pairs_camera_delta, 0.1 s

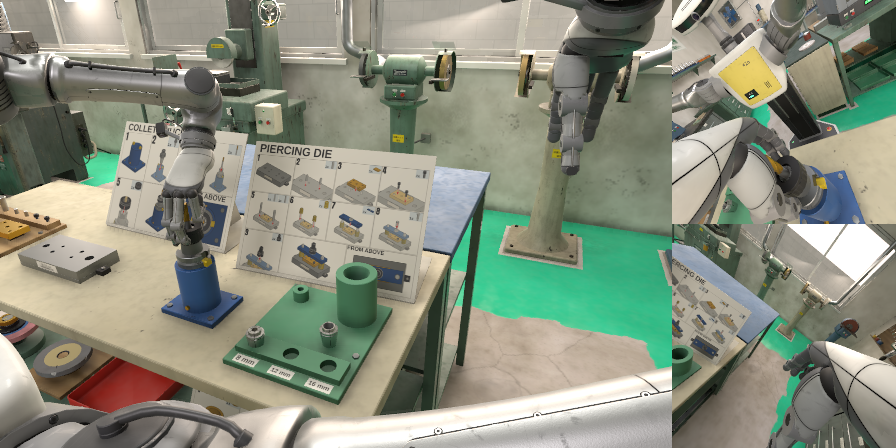R 253 -88 501, 3 90 44, 41 -41 82, 104, tips 9 -10 133, 25 112 135, 7 113 135, -11 113 131. L -275 9 840, 2 90 44, 10 -44 89, 57, tips 13 -14 134, 26 -88 135, 7 -87 135, -11 -45 67. Base. Camera 1400, -3 -90 -44

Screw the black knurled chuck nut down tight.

R: position x=+0 y=+0 z=-1 rotation rx=+0.0 ry=+0.0 rz=-0.1 thumb thumb_x=+0 thumb_y=+0 thumb_z=+0 | L: position x=-1 y=+0 z=-1 rotation rx=-1.1 ry=-25.9 rz=-13.1 grip=-1 thumb thumb_x=+0 thumb_y=-1 thumb_z=+0 index index_x=+0 index_y=+1 index_z=+0 middle middle_x=+0 middle_y=+0 middle_z=+0 ring ring_x=+0 ring_y=+1 ring_z=+4 | base forward=+0 left=+0 turn_left=+0.0
